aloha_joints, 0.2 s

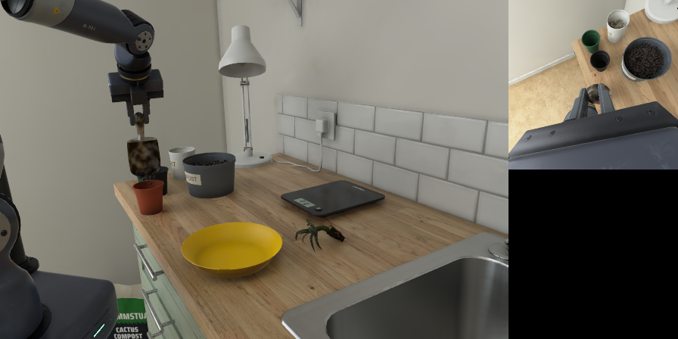R joints -80 13 90 29 56 -60, 54 468 240, -33 44 -83, 79 61 2, 21. Torso joints 525. Camera 588 -352 377, -28 92 -28, 96 28 -5
[-1.392, 0.229, 1.570, 0.504, 0.979, -1.053, 0.19, 0.525]

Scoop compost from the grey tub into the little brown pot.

[-1.327, 0.191, 1.662, 0.647, 0.928, -1.222, 0.00, 0.525]
